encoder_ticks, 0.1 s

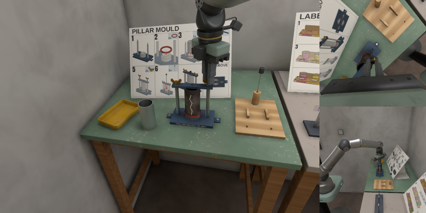R joints -2 39 39 77 -24 72 -93, 572 260 162, 0 0 -100, -70 -71 0, 12. Torso joints 436. Camera 8 213 460, 77 30 -57, 29 -95 -11
2020,2493,2488,2927,1770,2870,989,12,436

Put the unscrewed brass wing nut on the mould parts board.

2020,2490,2488,2919,1773,2879,988,0,436
